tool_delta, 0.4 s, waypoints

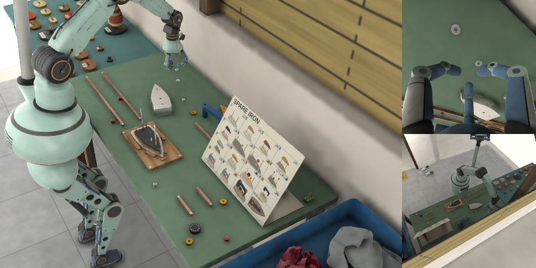R -132 1182 1960, 0 100 -1, 53 -1 -85, 32, tips 0 -24 133, 21 12 132, -21 12 132. Base. Camera 1246, 0 63 78, 100 0 0

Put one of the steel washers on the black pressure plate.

R549439526501501491501t500499500i499500500m500500500
